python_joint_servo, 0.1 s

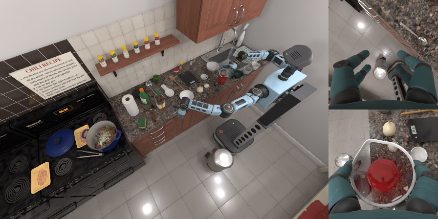R joints 80 27 -78 98 -87 60 -107, 473 80 165, 6 64 -77, 100 -9 0, 112, tips 19 -66 129, 19 67 129, -19 61 132, -19 -62 132. L joints 87 92 -84 54 -92 87 -89, 329 739 124, 8 7 -99, 64 -77 0, 57, tips 19 37 131, 19 -36 131, -19 -37 131, -19 37 131. Torso joints 761. Base. Camera -135 1111 1186, 48 -22 -85, -51 -86 -7
right.servo_j([1.397, 0.472, -1.355, 1.716, -1.515, 1.052, -1.870])
right.gripper.move(0.112)
right.move_thumb(0.019, -0.066, 0.129)
right.move_index(0.019, 0.067, 0.129)
right.move_middle(-0.019, 0.061, 0.132)
right.move_ring(-0.019, -0.062, 0.132)
left.servo_j([1.521, 1.613, -1.465, 0.940, -1.605, 1.511, -1.547])
left.gripper.move(0.057)
left.move_thumb(0.019, 0.037, 0.131)
left.move_index(0.019, -0.036, 0.131)
left.move_middle(-0.019, -0.037, 0.131)
left.move_ring(-0.019, 0.037, 0.131)
torso.move(0.761)
base.move(0.000, 0.000, 0.000)

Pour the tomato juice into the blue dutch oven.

right.servo_j([1.399, 0.475, -1.353, 1.719, -1.514, 1.054, -1.868])
right.gripper.move(0.102)
right.move_thumb(0.017, -0.044, 0.134)
right.move_index(0.020, 0.024, 0.134)
right.move_middle(-0.017, 0.008, 0.131)
right.move_ring(-0.017, -0.012, 0.133)
left.servo_j([1.521, 1.617, -1.464, 0.947, -1.605, 1.511, -1.544])
left.gripper.move(0.058)
left.move_index(0.019, -0.037, 0.131)
base.move(-0.039, -0.002, -0.007)
